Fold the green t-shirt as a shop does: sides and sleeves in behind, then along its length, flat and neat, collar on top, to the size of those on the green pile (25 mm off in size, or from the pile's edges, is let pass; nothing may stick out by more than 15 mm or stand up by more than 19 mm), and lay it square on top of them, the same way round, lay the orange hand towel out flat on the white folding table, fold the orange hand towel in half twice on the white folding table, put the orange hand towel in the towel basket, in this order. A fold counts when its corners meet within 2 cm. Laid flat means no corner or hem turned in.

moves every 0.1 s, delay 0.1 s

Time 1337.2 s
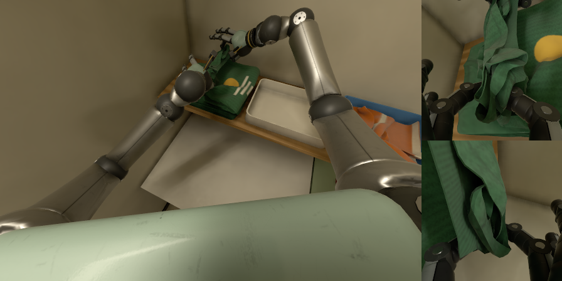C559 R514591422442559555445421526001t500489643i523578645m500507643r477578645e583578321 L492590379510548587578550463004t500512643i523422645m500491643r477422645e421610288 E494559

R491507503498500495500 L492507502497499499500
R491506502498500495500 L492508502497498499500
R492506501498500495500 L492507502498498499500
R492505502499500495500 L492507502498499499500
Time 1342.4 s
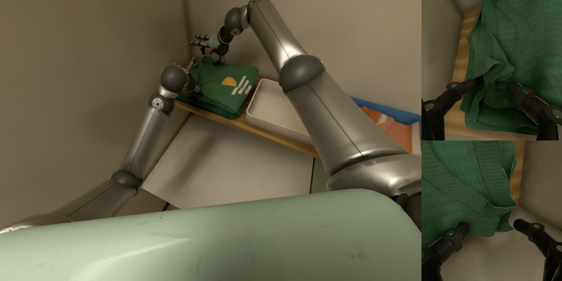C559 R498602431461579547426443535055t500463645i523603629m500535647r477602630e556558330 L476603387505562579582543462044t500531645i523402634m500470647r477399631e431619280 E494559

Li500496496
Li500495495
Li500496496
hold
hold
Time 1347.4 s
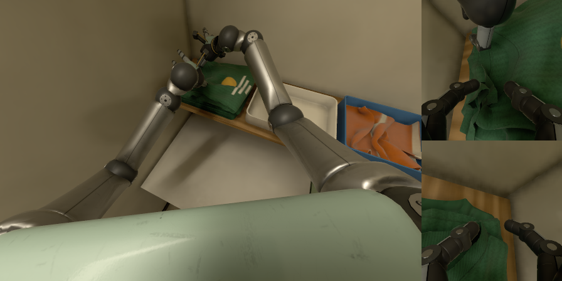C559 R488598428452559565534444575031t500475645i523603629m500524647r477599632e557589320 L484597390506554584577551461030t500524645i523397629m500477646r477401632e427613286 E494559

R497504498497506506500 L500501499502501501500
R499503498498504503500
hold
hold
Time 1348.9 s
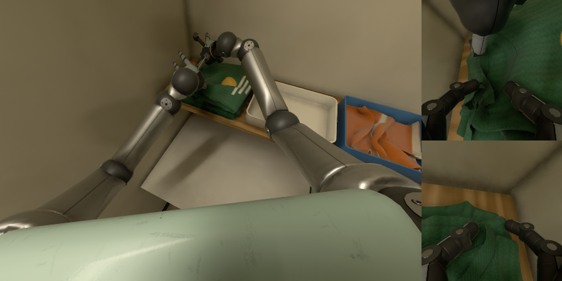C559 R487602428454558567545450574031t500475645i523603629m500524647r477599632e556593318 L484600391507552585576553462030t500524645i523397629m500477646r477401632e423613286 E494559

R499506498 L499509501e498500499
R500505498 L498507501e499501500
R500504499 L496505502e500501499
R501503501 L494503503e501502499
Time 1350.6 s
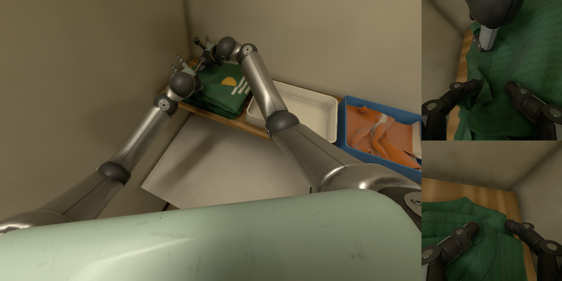C559 R487605429453558567545450574031t500475645i523603629m500524647r477599632e556593318 L481604394507552585576553462030t500524644i523397629m500477646r477401632e422614285 E494559

hold
Rt500502501m500496500r500504497 L499499499t500497500m500503500
Rt500504501m500495500 L498500500t500496500m500505500
R501499499t500504500m500494500 L498500500
Rt500505500m500494500 L498500499t500496500m500505500
R502499498t500506500m500494500 L497500499t500496500m500505500
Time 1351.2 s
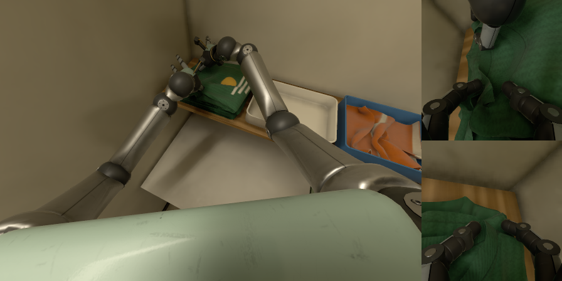C559 R487605430453558567545450574022t500478645i523603629m500518647r477602630e556593318 L480604394507552585576553462021t500521644i523397629m500482646r477401632e422614284 E494559

R502499498500501501500m500494500 L497500500t500496500m500505500
Rt500505500m500494500 L497500500499501500500t500496500m500505500
R501499498t500506500m500494500 L497500499t500496500m500505500
Rt500506500m500494500 L498500499500500500500t500496500m500505500
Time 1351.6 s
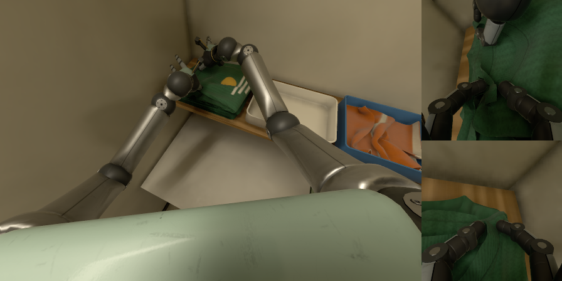C559 R488605429454558567546450574010t500484645i523603629m500511647r477603629e556594317 L479605394507553585575553460012t500517644i523397629m500487647r477401632e423615283 E494559

Rt500506500m500494500 Lt500496500m500505500
Rt500506500m500494500 Lt500496500m500505500
Rt500506500m500494500 Lt500496500m500505500
Rt500506499m500493499 Lt500496501m500505500
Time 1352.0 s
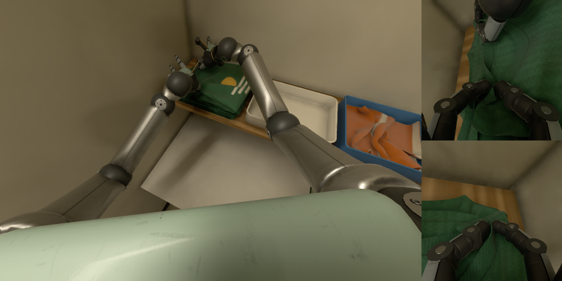C559 R488605429454558567546450574000t500489646i523603629m500507648r477603629e556594317 L479605394507553585575553461004t500513645i523397629m500492647r477401632e423615283 E494559

Rt500507499 Lt500496501m500506500
Rt500507497i500500501m500490495 Lt500495500m500506499
Rt500520490i500497503m500471483r500497503 Lt500494499m500507499
Rt500530481i500494505m500457467r500494505 Lm500504498
Rt500534476i500492507m500452458r500494505 Lt500486494i500503502m500521489r500498498
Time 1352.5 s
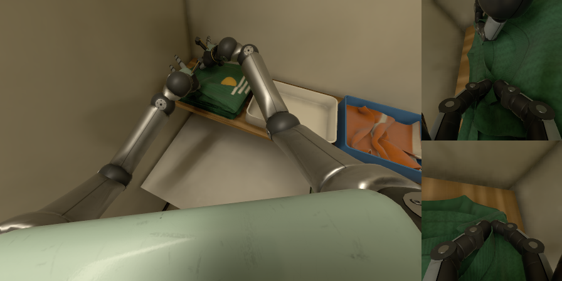C559 R488606429454558567545450574000t500490646i523599632m500503647r477600631e556594317 L479605395507553585575553461000t500511646i523397629m500494649r477401632e423615283 E494559

Ri500493506m500455460r500494505 Lt500474486i500506505m500538474r500501500
Rt500533478i500495504r500494505 Lt500465476i500506505m500549457r500504503
Ri500496503r500494505 Li500506505m500548459r500505504
Ri500496502r500494504 Lt500468478i500506505r500504503
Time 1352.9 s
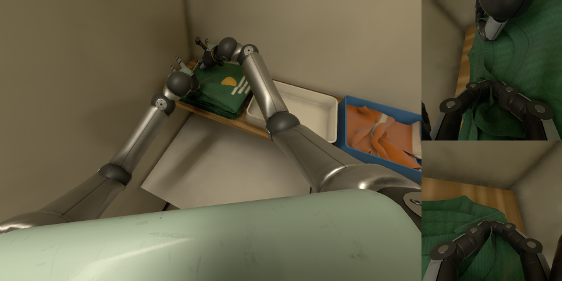C559 R488605429453558567546450574000t500492645i523592638m500503647r477593637e557594317 L479605395507553585575553461000t500505644i523403634m500496647r477407637e423615283 E494559

Rr500496503 Lt500471480i500507505r500503502
Ri500499501r500497502 Li500507504
Ri500495503r500496502 Li500507504
Ri500494504r500499501 Li500507504r500499499
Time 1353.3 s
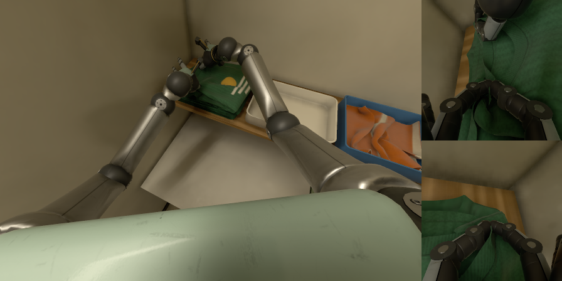C559 R488605429454558567546450574000t500492645i523589640m500503647r477589640e556594317 L479605394507553585575553461000t500505644i523411639m500495648r477412641e423615283 E494559

R500497498i500497502r500498501 L498496499500499501500i500507504
R499495498i500498501r500497502 L497493499499499503500i500507504
R499494499501500499500i500500499r500498501 L496491499498499504500i500507504r500497498
R498494499r500498501 L496491500497499505500
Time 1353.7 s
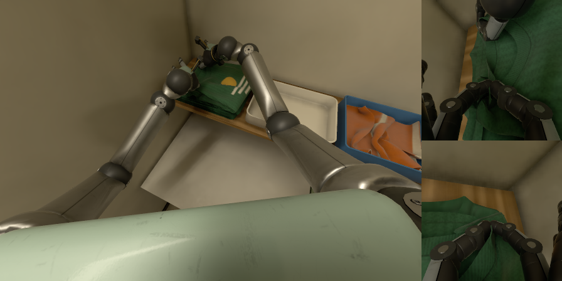C559 R488604429454558568545450574000t500492645i523584643m500503647r477585642e556594318 L478603395504554584574555461000t500505644i523419644m500495648r477415643e423614285 E494559

R498494499500500499500i500499501 L495492500497498506500
R497495500499500500500i500495502r500498501 L493495500498498506500
R496496500498500500500i500495502 L492497501498498506500
R495496500i500499500r500498501 L491497502498497505500
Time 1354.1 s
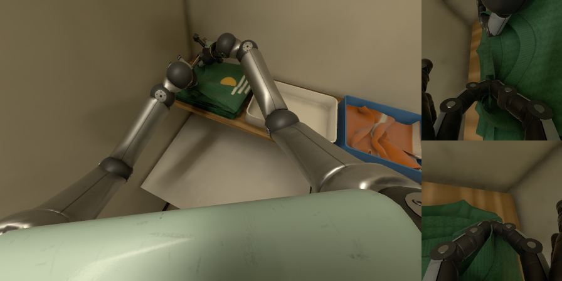C559 R487603430454558567545450574000t500492645i523581644m500503647r477584643e555592318 L475601395498557582570559460000t500505644i523422645m500495648r477414642e424612288 E494559

R495496501498500499500i500498501 L490498502498497505500
R495498501498501499500 L491498502498498505500
R494497501499501500500r500498501 L492498502498499505500
R495498501499501500500 L492499502498499505500
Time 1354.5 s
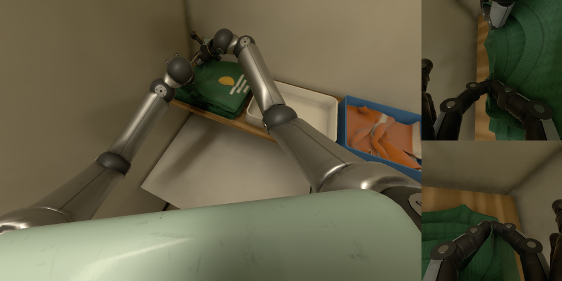C559 R485602431455561566545452575000t500492645i523579645m500503647r477583643e553589320 L471600397491559580567563461000t500506644i523422645m500495648r477414642e423608291 E494559

R497498500 L494499501
L498499499500499501500
R500499498r500499500 L500499498
Lt500471480
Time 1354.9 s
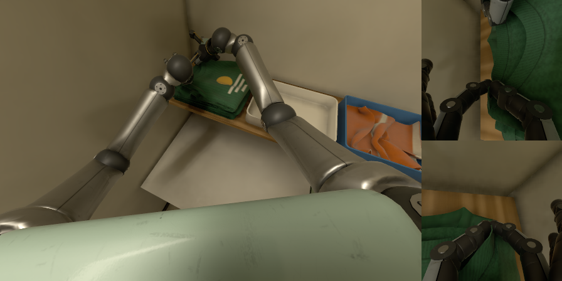C559 R484601431456561566546452575000t500492645i523578645m500503647r477581644e551587321 L470600397488560579566565461000t500506644i523422645m500495648r477414642e422607292 E494559

Rr500499500
Rr500498501
R499499499499500500500r500497501 L498499499500502502500
R497499500 L496500500499503504500
R495498501499500499500 L495500500498504505500
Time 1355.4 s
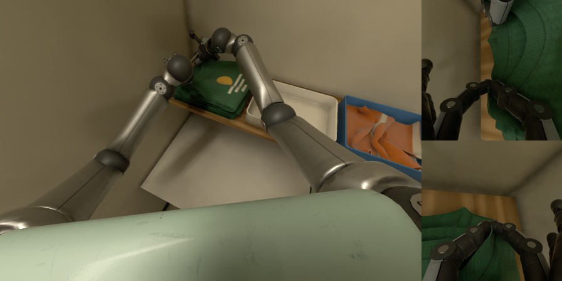C559 R483602432456561565546453576000t500492645i523578645m500503647r477579645e551587321 L469600397488560579564565460000t500506644i523422645m500495648r477414642e422607292 E494559

R495499501499501499500 L494499500498505506500
R495500501499501500500 L493499500498505506500
R495500500498501500500 L493500501498505507500
R495499500498501499500 L493500501498505507500
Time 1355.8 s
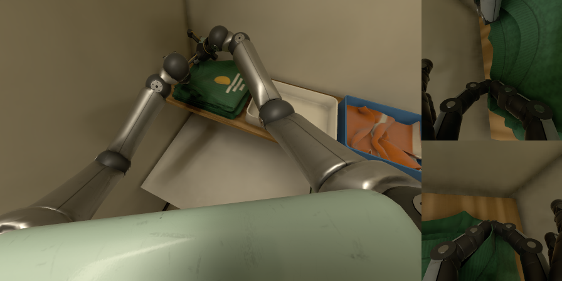C559 R481602433456563564546454576000t500492645i523578645m500503647r477577645e548584322 L467600398488562578555569453000t500506644i523422645m500495648r477414642e423608291 E494559

R494500501 L493500501499506508500
R495501501499501499500 L493501500499506508500
R495501501499502499500 L493501500500506508500
R495501500499502499500 L494502500500505507500
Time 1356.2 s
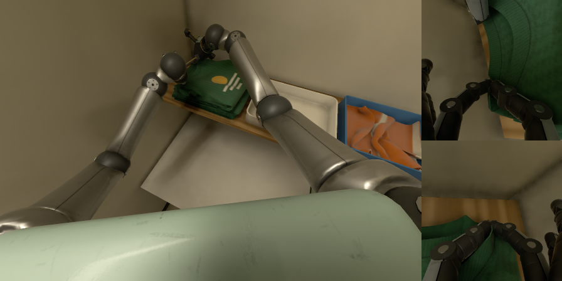C559 R479602434458565564546455576000t500492645i523578645m500503647r477577645e545581323 L464601399488562578542574448000t500505644i523422645m500495648r477414642e422608291 E494559

R495502499 L494502500500505507500
R496501500499501500500 L495502500501505506500
R497502500 L495503500501504506500
R498501499499501500500 L497502499500502504500
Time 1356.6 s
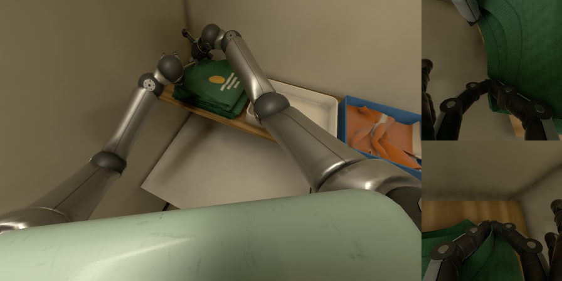C559 R477604435460566563548456576000t500492645i523578645m500503647r477577645e543579323 L461602399487560579531578446000t500505644i523422645m500495648r477414642e418607290 E494559

hold
hold
hold
L500499499
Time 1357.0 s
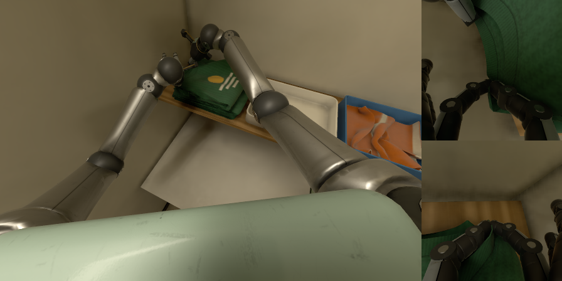C559 R476604435461567563548457576000t500492645i523578645m500503647r477577645e543579323 L461603400487560579528579445000t500505644i523422645m500495648r477414642e418607290 E494559

L499499499501500501500
R498498499 L498498500501498504500
R496498500500500501500 L496497501502495507500
R494498501499500502500 L495497501503494509500
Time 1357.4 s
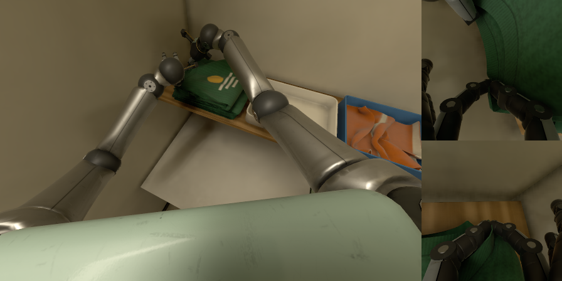C559 R476604435460567563548457576000t500492645i523578645m500503647r477577645e542578323 L460603400483558579526580447000t500506644i523422645m500495648r477414642e416605291 E494559

R495499501 L494498501503494510500
R495497500500500502500 L495498502502494509500
R496498500 L496497502502494508500
L497498500502496506500
